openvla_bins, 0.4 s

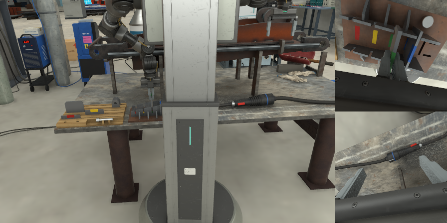R 576 -399 1317, 4 91 42, -100 0 8, 110. L -96 -83 1529, 3 91 42, 100 -5 4, 6. Base. Camera 678, -4 -91 -42

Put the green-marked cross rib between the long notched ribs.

128 128 128 128 128 128 255 128 138 132 128 128 128 0 128 128 128
